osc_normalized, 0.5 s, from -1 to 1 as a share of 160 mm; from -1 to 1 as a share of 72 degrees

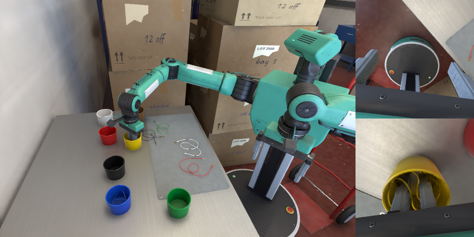R 610 -498 24, 1 0 -100, 8 -100 0, 14. L 530 67 222, 0 0 -100, 0 -100 0, 110. Camera 1026 105 641, -64 -53 -56, -66 75 4

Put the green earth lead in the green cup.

[0.000, -0.002, 0.467, 0.000, 0.000, 0.000, 0.02, 0.000, 0.000, 0.000, 0.000, 0.000, 0.000, -1.00]
